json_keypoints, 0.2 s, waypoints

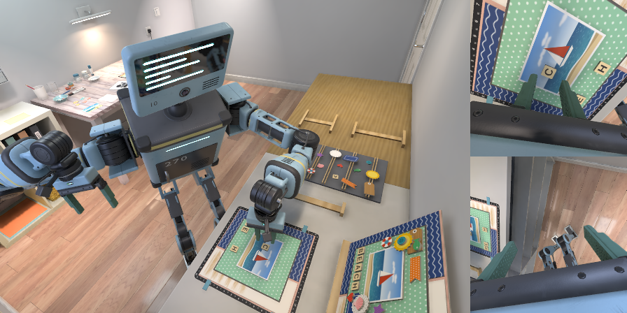R 302 -338 246, 21 13 -97, -48 -85 -22, 110. L 544 101 66, 0 0 -100, -69 -72 0, 38. Base. Camera 958 -168 819, -71 32 -63, 46 89 -7
{"right": {"points": [276.1, -353.4, 361.8, 333.2, -283.1, 259.8, 270.6, -393.5, 231.5]}, "left": {"points": [544.7, 101.3, 186.4, 524.5, 80.3, 66.5, 564.2, 122.0, 66.3]}, "base": [0.0, 0.0, 0.000]}

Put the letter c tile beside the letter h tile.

{"right": {"points": [276.3, -353.6, 362.0, 333.4, -283.2, 260.0, 270.8, -393.6, 231.7]}, "left": {"points": [544.7, 101.3, 186.4, 521.0, 84.3, 66.5, 567.6, 118.0, 66.3]}, "base": [-0.1, -0.1, 0.000]}
